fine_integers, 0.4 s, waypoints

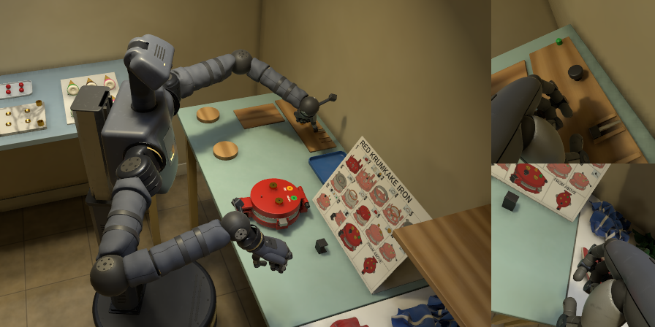R 451 -398 182, 0 1 -100, 98 18 0, 12, tips 18 28 107, 17 66 108, 7 43 74, -10 40 66, -21 39 59. L 629 439 50, 32 12 -94, 35 -94 0, 12, tips 18 -28 106, 18 -66 107, 6 -43 74, -10 -40 66, -21 -39 60. Base. Camera 373 -1249 1295, 0 75 -66, 100 4 4
45081,-39755,18222,-20114,-24065,-77,1221,1762,2764,10656,1748,6633,10796,658,4337,7396,-1025,4018,6575,-2149,3856,5929,62899,43853,5016,-29876,-5386,-5223,1212,1754,-2771,10633,1754,-6634,10722,625,-4331,7430,-979,-4018,6620,-2095,-3925,5974,0,0,0

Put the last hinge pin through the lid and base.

45076,-39718,18224,-20112,-24060,-76,1265,1763,2695,10671,1810,6705,10802,658,4319,7333,-988,3992,6552,-2112,3847,5865,65032,44597,1371,-29690,-6030,-5258,1229,1791,-2755,10644,1748,-6645,10727,567,-4347,7406,-1067,-4018,6609,-2058,-3931,5933,2,0,0
